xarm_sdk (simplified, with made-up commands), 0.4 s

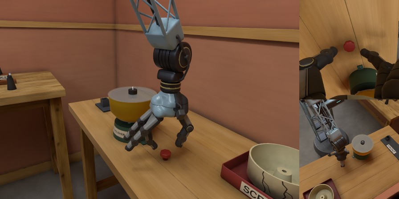R 671 -207 65, -1 0 -100, -84 54 0, 59, tips 0 -42 176, 30 125 157, 0 40 178, -30 124 157. Camera 225 -576 420, 66 67 -34, 72 -69 3
arm.set_servo_cartesian([671.1, -206.9, 65.3, 179.8, -0.4, -122.6])
arm.set_gripper_position(329)
arm.move_thumb(0.0, -42.3, 175.5)
arm.move_index(30.3, 124.6, 156.8)
arm.move_middle(0.0, 39.9, 177.6)
arm.move_ring(-30.3, 124.2, 157.1)

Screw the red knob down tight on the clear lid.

arm.set_servo_cartesian([671.5, -205.4, 43.1, 179.8, -0.4, -122.6])
arm.set_gripper_position(249)
arm.move_thumb(0.0, -33.2, 175.5)
arm.move_index(30.3, 124.0, 156.9)
arm.move_middle(0.0, 31.9, 177.6)
arm.move_ring(-30.3, 124.5, 156.9)
